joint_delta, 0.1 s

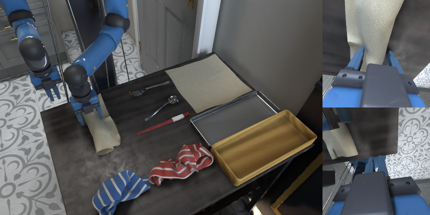R joints -33 0 106 0 -106 2, 376 -27 82, 0 0 -100, 51 -86 0, 14. L joints -17 1 93 0 -94 47, 427 114 15, 0 0 -100, 50 -86 0, 65. Torso joints 704. Base. Camera 1026 428 790, -65 -4 -76, -5 100 -1

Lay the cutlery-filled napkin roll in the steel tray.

L500500499500501500495 B500500500
